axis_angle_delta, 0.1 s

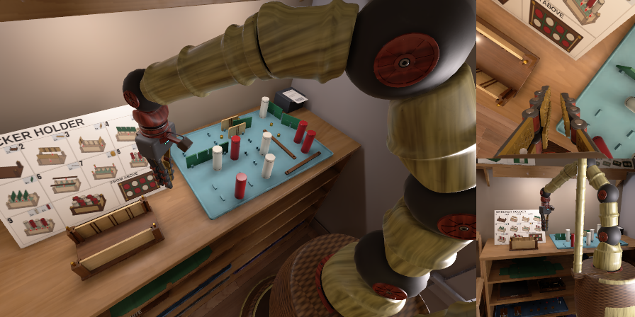R 496 333 942, 0 1 -100, 65 -76 -1, 15. Base. Camera 58 383 1458, 58 -38 -72, -49 -87 7

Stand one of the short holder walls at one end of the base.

position: 2.5 -4.1 0.2; rotation: -0.03 0.00 -1.00 16.5
